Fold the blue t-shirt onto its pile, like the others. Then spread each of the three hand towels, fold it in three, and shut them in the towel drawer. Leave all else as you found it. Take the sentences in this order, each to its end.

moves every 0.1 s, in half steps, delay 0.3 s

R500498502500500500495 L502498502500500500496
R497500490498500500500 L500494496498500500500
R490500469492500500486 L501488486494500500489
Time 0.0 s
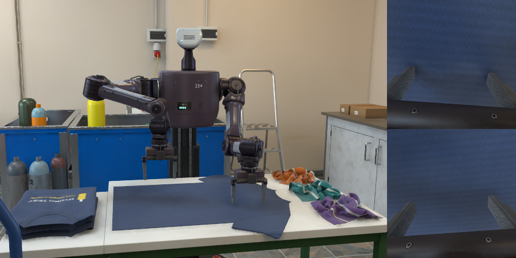C509 R464621658500600500599500517110e397529676 L552637633500600500599500517110e546599719

R479502445488500497500 L503482474490500497500
R470504424484500497477 L504478464488500497488
R465506416482500497500 L502476458486500497500
R465506414482500497490e487498509 L503476454484500497490
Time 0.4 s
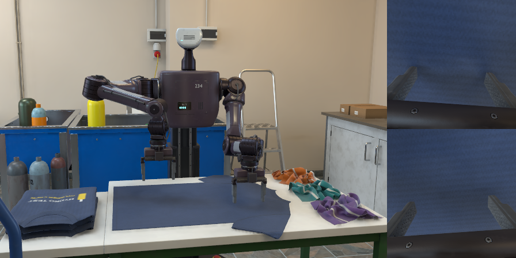C509 R461621651501600495599500517098e395529678 L552635629501600496599500517099e547598718

R465506414480500497500 L505482450482500497500
R467504414478500497490 L505486446480500497488
R465506416480500497500 L505488444478500497500
R465506414478500497489 L505488440476500497489
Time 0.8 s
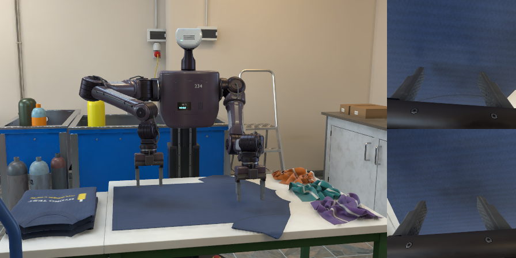C509 R454623632503598482599500517077e392529680 L553631619503599485599499517081e551595714

R463506414478500497500 L506490436476500497500
R463506414478500497490e500508500 L506490436476500497488
R465506416478500495500e502510496 L506492434476500497500
R465506416478500495496e504514494 L506492430476500497496
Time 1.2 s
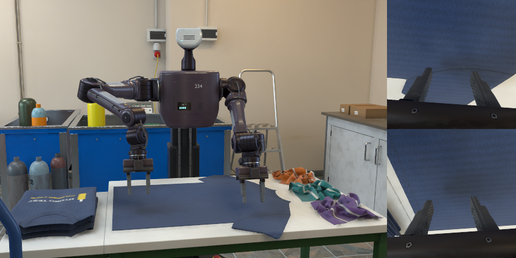C509 R445625612506594467598500517056e390532682 L554629605506595469598499517058e557591710

R470506432482500497500e508512494 L505494440480500497500
R481502455486500497500 L504494458486500499500
R493500478 L503496480492502500500
hold
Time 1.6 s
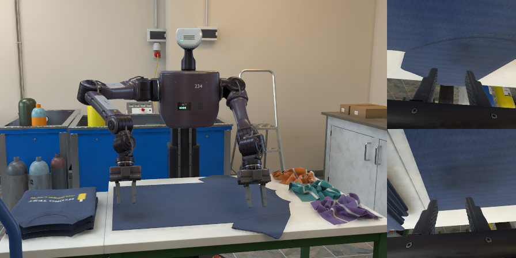C509 R437627594508588454598500517042e390534682 L554627590509588454598500518042e561585704

R504496502498500500500 L502496504498500500500
hold
hold
hold
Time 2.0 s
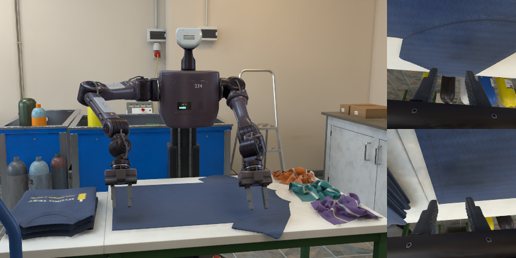C509 R436627591509587451598500517042e390535681 L555627587509587451599500517042e561584704

R502498504
R504496506 L502496504
hold
hold
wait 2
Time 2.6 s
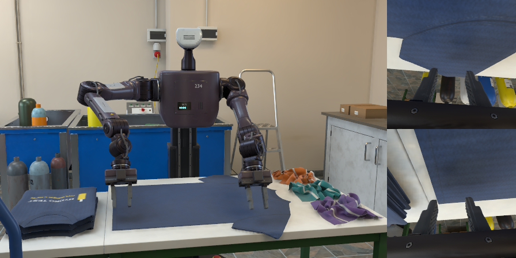C509 R436627591509587451598500517042e390535682 L555627587509587451599500517042e561585704

Le515484489
Le527474484
Le529468482
Le527464480
L502498504e525462479
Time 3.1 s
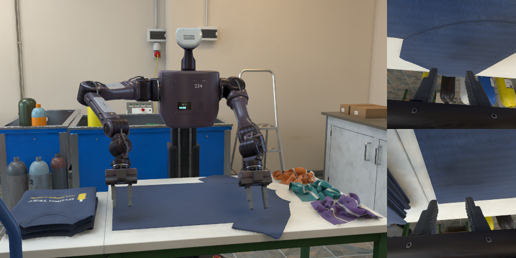C509 R436627592509587451598500517042e390535682 L555627587509587451599500517042e565582703

Le521460479
Le517458479
Le515456479
Le513454479
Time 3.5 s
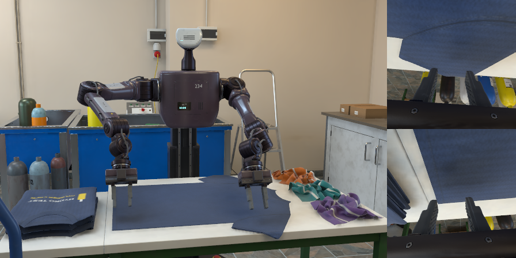C509 R436627591509587451599500517042e390535682 L555627587509586451599500517042e571576699

Le509454478
Le505454478
Le501456480
Le499456482
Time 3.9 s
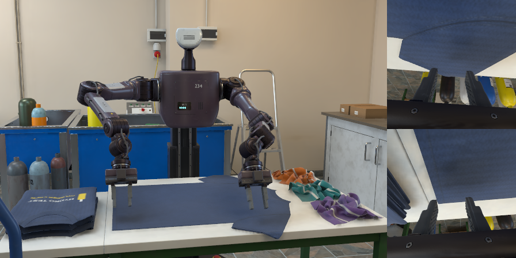C509 R436627591509587451599500517042e390535682 L555627587509586451599500517042e575567695

Le495458482
Le493460484
Le489462483
Le487460483
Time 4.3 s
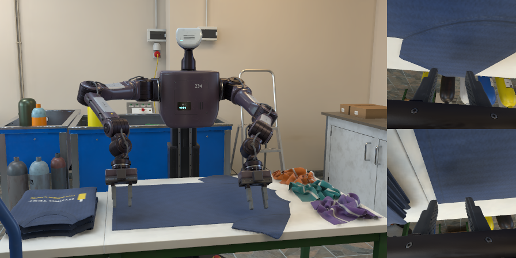C509 R436627591509587451598500517042e390535682 L555627587509587451599500517042e577558692

Le487460485
Le483462485
L500498504e481462487
Le479466487
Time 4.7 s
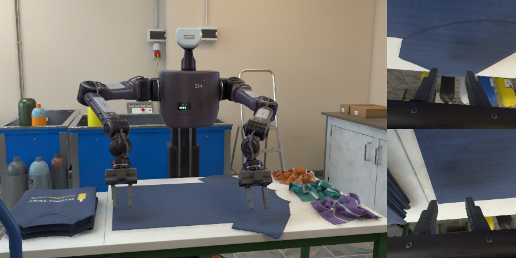C509 R436627591509587451599500517042e390535682 L555627587509587451599500517042e576549690

Le477466489
hold
hold
hold
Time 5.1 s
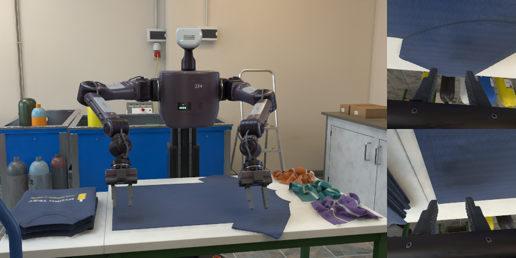C509 R436627592509587451598500517042e390535682 L555627587509587451599500517042e574540688

hold
L502498504
B505500500
B514500500
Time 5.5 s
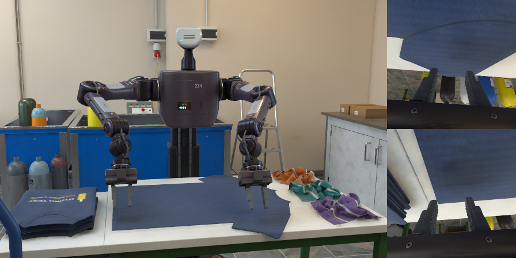C509 R436627591509587451598500517042e390535682 L555627587509587451599500517042e574539687

B524500500
B531500500
B532500500
B527500500
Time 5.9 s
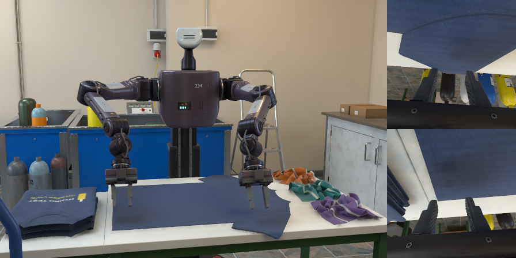C509 R437626587509586450598500517042e391535676 L555626582509586451599500517042e574539682

B517500500
hold
hold
hold
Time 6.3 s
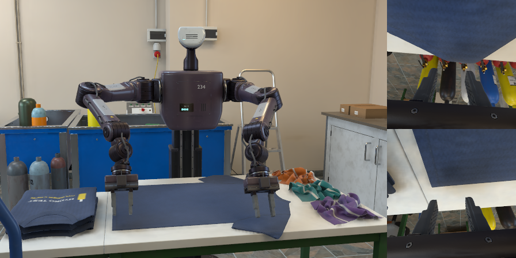C509 R439628574509587451598500517042e392534665 L558628569509587451599500517042e577539671

hold
hold
hold
hold
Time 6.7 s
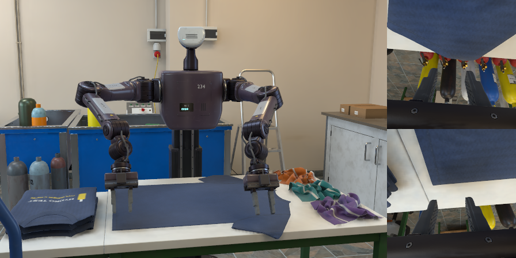C509 R439626576509586450599500517042e392534665 L557626571509587451599500517042e577539671

hold
hold
hold
R502506500 L502506502
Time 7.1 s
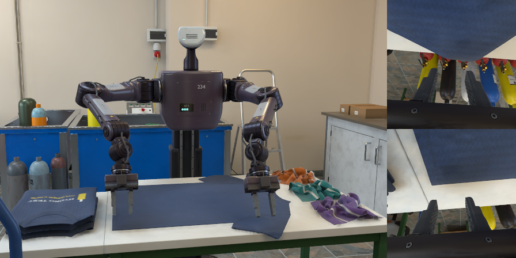C509 R439627575509587451598500517042e392535665 L558627570509587451599500517042e577539671

R502514500 L502514502
R502520502 L502522502
R500522500 L504526504
R500526500 L504526504
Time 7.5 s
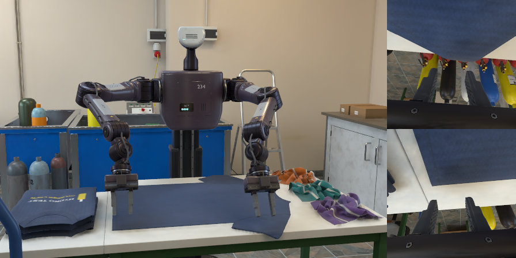C509 R439629575509587451598500517042e393535665 L558628570509587451599500517042e576540671

R502526502 L504526502
R502526500 L502528504
R500526500 L504526504
R502518500 L504520504
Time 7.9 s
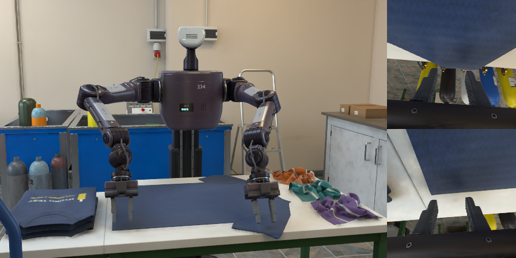C509 R439635574509587451599500517042e394538664 L558635570509587451599500517042e574544670

R502510502 L502510502
hold
hold
hold
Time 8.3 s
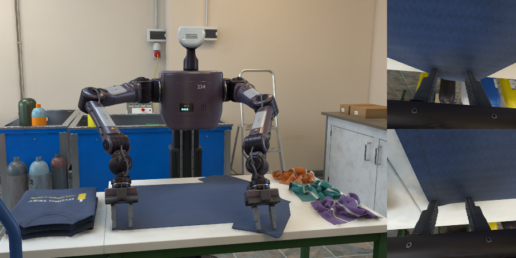C509 R439639574509586451599500517042e396540663 L558639570509587451599500517042e572547670

hold
hold
hold
hold
R502502502500500500495 L502504504500500500494
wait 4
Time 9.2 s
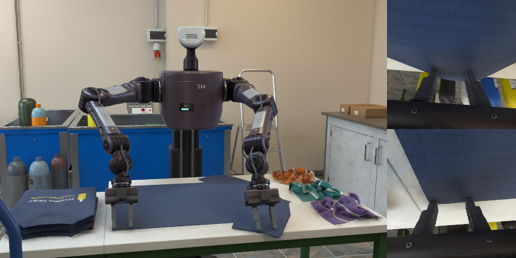C509 R439639574509586450599500517042e396540663 L558639570509586450599500517041e572547670

hold
R502502504502500500495 L500504506500500500496
R504502504
R506502504500500500495 L502504504502500502495
R506502504
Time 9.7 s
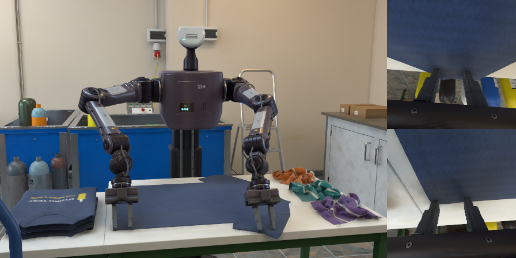C509 R439639574509586450599500517032e396540663 L558639570509586450599500517032e572547670

R506502504500500500495 L502504506500500500495
hold
R506502504502500502496 L502504506502500500495
R506502504
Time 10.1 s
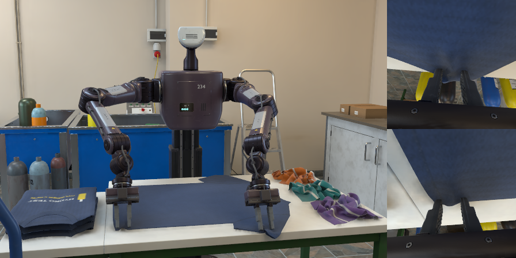C509 R440639574509586450599500517023e396541662 L558639570508586450599500517023e572547670

R506502504500500500495 L502504504500500500495
R506502504
R504502504500500500496 L502504506502500500496
R506502504
